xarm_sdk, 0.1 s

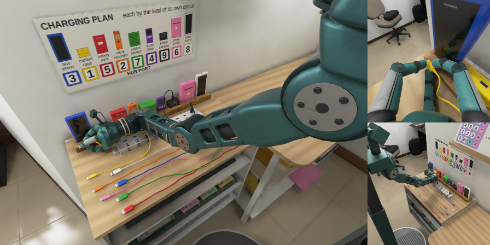R 619 311 35, 45 75 -49, 51 -67 -55, 14, tips 0 -14 151, 15 8 151, -13 8 152. Base. Camera 10 283 592, 61 -42 -67, -55 -83 1
arm.set_servo_cartesian([618.7, 310.7, 35.3, -131.7, -42.9, 0.0])
arm.set_gripper_position(82)
arm.move_thumb(0.0, -13.9, 150.6)
arm.move_index(14.6, 8.4, 151.4)
arm.move_middle(-13.4, 7.7, 151.7)
base.move(0.0, 0.0, 0.0)

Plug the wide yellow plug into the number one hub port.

arm.set_servo_cartesian([620.6, 311.2, 32.8, -131.8, -42.9, 0.0])
arm.set_gripper_position(69)
arm.move_thumb(0.0, -15.1, 151.3)
arm.move_index(11.6, 6.7, 150.3)
arm.move_middle(-10.8, 6.2, 150.6)
base.move(0.1, 0.0, 0.0)
